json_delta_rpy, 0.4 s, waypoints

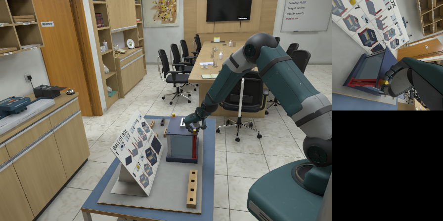R 675 21 218, 20 -36 -91, 85 53 -3, 10, tips 16 33 124, 21 59 125, 4 58 126. Base. Camera -196 587 807, 83 -39 -41, -44 -90 -4

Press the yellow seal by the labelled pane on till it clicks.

{"arm": {"position": {"x": 0.2, "y": 0.4, "z": 4.1}, "grip": 0.00, "thumb": {"thumb_x": 0.0, "thumb_y": 9.4, "thumb_z": -2.9}, "index": {"index_x": -0.4, "index_y": -5.2, "index_z": -1.9}, "middle": {"middle_x": 0.4, "middle_y": -4.7, "middle_z": -1.9}}, "base": {"forward": 0.3, "left": 0.0, "turn_left": 0.0}}
